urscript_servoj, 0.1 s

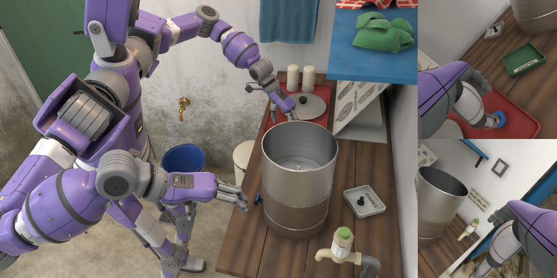R joints 147 108 -113 136 -98 57 -167, 379 -321 350, 29 10 -95, 90 30 31, 96, tips 15 -12 123, 21 106 124, 4 106 125, -13 107 122. L joints 83 71 -97 101 67 -28 15, 464 300 76, -1 0 -100, -90 44 1, 45, tips 15 -17 125, 24 -77 126, 6 -77 125, -10 -40 66. Torso joints 505. Base. Camera 538 -721 921, -26 70 -66, 96 25 -12
servoj([2.5653, 1.8923, -1.9745, 2.3668, -1.7115, 0.9879, -2.9101]) # right
rq_move(0) # right
set_thumb([0.015, -0.012, 0.123]) # right
set_index([0.021, 0.106, 0.124]) # right
set_middle([0.004, 0.106, 0.125]) # right
set_ring([-0.013, 0.107, 0.122]) # right
servoj([1.4480, 1.2398, -1.7002, 1.7657, 1.1660, -0.4807, 0.2551]) # left
rq_move(134) # left
set_thumb([0.015, -0.017, 0.125]) # left
set_index([0.024, -0.077, 0.126]) # left
set_middle([0.006, -0.077, 0.125]) # left
set_ring([-0.010, -0.040, 0.066]) # left
set_torso([0.505])
set_base([0.000, 0.000, 0.0000])

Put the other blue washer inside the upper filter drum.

servoj([1.4063, 1.2434, -1.7220, 1.7016, 1.2213, -0.3929, 0.1553]) # left
set_thumb([0.015, -0.016, 0.125]) # left
set_base([0.000, 0.000, -0.0001])
